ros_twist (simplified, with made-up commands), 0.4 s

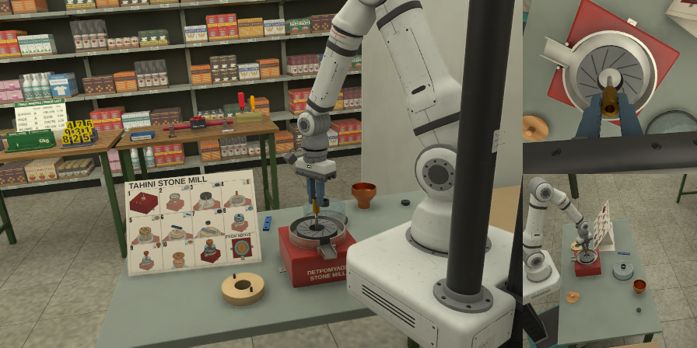R 422 69 210, 0 1 -100, 98 17 0, 19. Base. Camera -403 692 648, 83 -46 -32, -50 -86 -8

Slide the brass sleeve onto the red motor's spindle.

twist: {linear: {x: 0.001, y: 0.001, z: -0.025}, angular: {x: 0.00, y: 0.00, z: 0.00}}
gripper: {position: 0.000}
cmd_vel: {linear: {x: 0.000, y: 0.000}, angular: {z: 0.000}}
